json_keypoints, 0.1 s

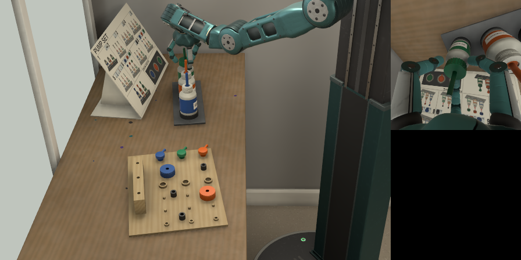R 200 -594 126, -2 -21 -98, 96 26 -8, 55, tips 0 -36 152, 31 18 152, -31 18 152. Base. Camera 1084 1072 1094, -40 -73 -56, -86 51 -5
{"arm": {"points": [202.6, -568.3, 242.8, 163.9, -603.3, 128.5, 236.1, -584.0, 122.7], "thumb": [0.0, -36.3, 152.2], "index": [30.8, 17.8, 152.4], "middle": [-30.8, 17.8, 152.3]}, "base": [0.0, 0.0, 0.000]}

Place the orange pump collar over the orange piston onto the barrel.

{"arm": {"points": [202.6, -568.5, 261.6, 163.6, -603.6, 147.3, 236.4, -584.1, 141.5], "thumb": [0.0, -35.6, 152.1], "index": [31.3, 17.9, 152.5], "middle": [-30.8, 17.6, 152.5]}, "base": [0.1, 0.0, 0.000]}
